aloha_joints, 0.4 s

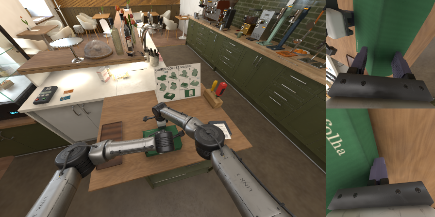R joints 76 -2 -103 35 94 -76 -60, 645 -21 958, -8 -2 -100, 98 15 -9, 0. L joints 67 15 -84 105 44 -98 4, 494 -14 1053, 41 6 -91, -90 -15 -42, 56. Torso joints 472. Base. Head -4 49. Camera 238 -6 1619, 66 -5 -75, -7 -100 0
[1.172, 0.256, -1.463, 1.835, 0.765, -1.712, 0.077, 0.60, 1.327, -0.043, -1.802, 0.615, 1.649, -1.322, -1.056, 0.00, 0.472, 0.000, 0.000, 0.000, -0.074, 0.848]

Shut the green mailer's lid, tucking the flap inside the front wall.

[1.169, 0.254, -1.466, 1.827, 0.759, -1.706, 0.075, 0.60, 1.327, -0.042, -1.802, 0.617, 1.649, -1.322, -1.055, 0.00, 0.472, 0.000, 0.000, 0.000, -0.073, 0.848]
